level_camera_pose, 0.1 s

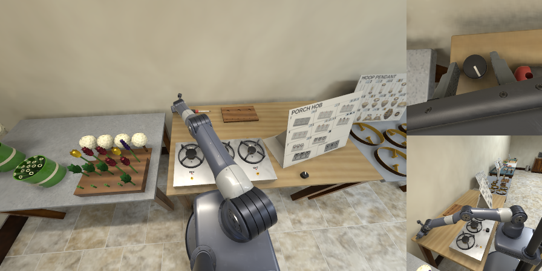R -196 756 809, -20 76 62, 95 0 31, 51. Base. Camera 778, 0 81 59, 100 0 0
R451689452480576562595500531051 B500500500

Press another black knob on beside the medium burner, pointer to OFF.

R451689452480575562595500531051
